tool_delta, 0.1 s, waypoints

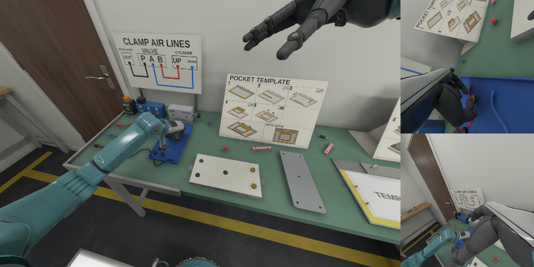R 108 45 266, -82 55 -14, -14 3 99, 96, tips 15 -12 123, 21 106 124, 4 106 125. L -118 473 480, -14 94 31, -73 12 -68, 7, tips 18 -32 107, 18 -63 108, 7 -43 74. Base. Head 13 43. Camera 491, 0 69 73, 100 0 0

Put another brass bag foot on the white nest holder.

R500499500500500500500 L501500504501501501499t500500500i500500500m500500500 B500500500 E498498
